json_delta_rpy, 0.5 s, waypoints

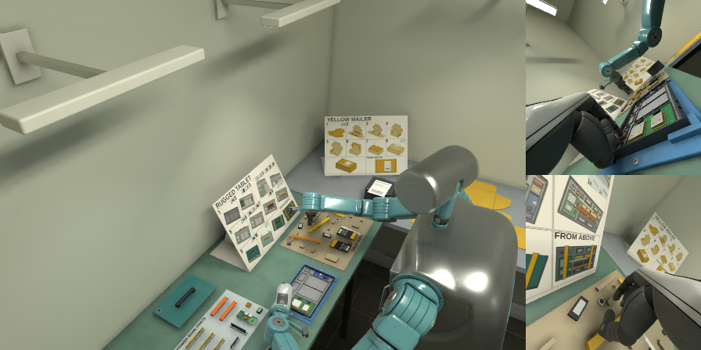R 580 -310 35, 2 -8 -100, 27 -96 9, 11, tips 17 29 107, 17 66 107, 6 44 74. L 472 89 24, 27 -58 -76, -32 69 -65, 0, tips 21 -44 80, 18 -48 125, 6 -43 74. Base. Camera 14 922 1145, 46 -70 -55, -84 -54 -2

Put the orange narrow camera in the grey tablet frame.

{"right": {"position": {"x": 5.5, "y": -18.2, "z": -8.3}, "rotation": {"roll": 0.4, "pitch": -0.2, "yaw": -7.0}, "grip": 0.12, "thumb": {"thumb_x": 0.3, "thumb_y": -0.1, "thumb_z": 0.2}, "index": {"index_x": -0.1, "index_y": -0.2, "index_z": 0.8}, "middle": {"middle_x": -0.1, "middle_y": 0.2, "middle_z": -0.2}}, "left": {"position": {"x": -0.7, "y": -3.4, "z": 5.5}, "rotation": {"roll": 1.1, "pitch": 0.7, "yaw": 0.0}, "thumb": {"thumb_x": 0.3, "thumb_y": -0.3, "thumb_z": 0.3}, "index": {"index_x": -0.5, "index_y": -0.3, "index_z": 0.1}, "middle": {"middle_x": 0.0, "middle_y": 0.0, "middle_z": -0.1}}, "base": {"forward": -0.2, "left": 0.3, "turn_left": 0.0}}
